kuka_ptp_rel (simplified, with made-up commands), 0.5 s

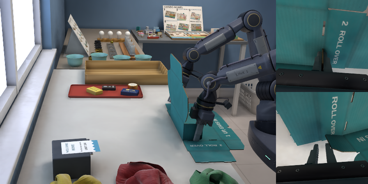R joints -12 21 -14 100 -1 36 0, 540 -204 47, 41 22 -89, 1 97 25, 18. L joints -15 33 4 92 -29 56 32, 515 114 16, 16 0 -99, 2 100 0, 2. Torso joints 322. Base. Camera 918 1252 596, -14 -93 -33, -99 14 4

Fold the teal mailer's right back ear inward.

R: PTP_REL {A1 -23.96, A2 3.59, A3 -8.12, A4 2.35, A5 -19.37, A6 4.89, A7 28.43}
R: GRIP(0.0)
L: PTP_REL {A1 -0.01, A2 -0.02, A3 -0.02, A4 0.09, A5 -0.02, A6 -0.06, A7 0.04}
L: GRIP(0.0)
